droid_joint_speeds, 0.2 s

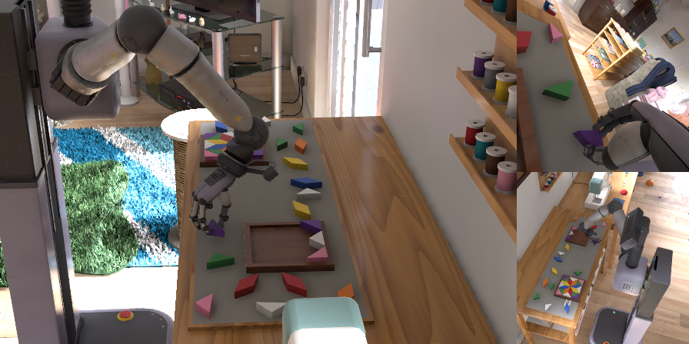R joints 141 39 -4 104 -56 -74 170, 344 -379 45, 0 0 -100, -90 -44 0, 20, tips 13 22 104, 20 54 105, 5 54 105, -8 35 51. Torso joints 716. Base. Camera 377 -1762 839, 4 90 -44, 100 -5 -1

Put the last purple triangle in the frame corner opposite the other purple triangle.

[-0.11, -0.14, -0.08, -0.52, 0.03, -0.05, -0.72, 0.94, 0.000, 0.000, 0.000, 0.000, 0.000, 0.000, 0.000, 0.000, 0.000, 0.000, 0.000, 0.000, 0.000, 0.000, 0.000, 0.00]
